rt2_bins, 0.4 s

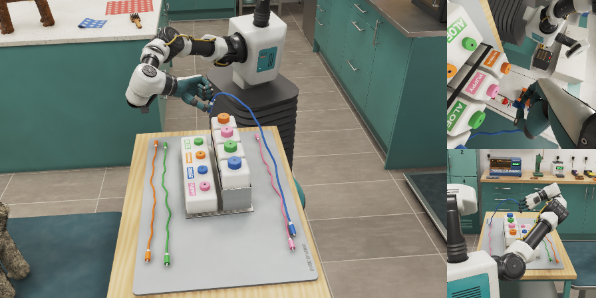R 521 -436 1101, 66 59 -46, -69 71 -8, 2, tips 18 34 107, 18 56 109, 7 45 63, -10 43 56, -22 41 51. Base. Camera 1580 -912 1741, -75 35 -57, 45 89 -3

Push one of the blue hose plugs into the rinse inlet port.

0 128 128 128 128 128 128 255 127 128 128 128 128 127 128 128 128 128 128 128 128 128 128 107 80 145
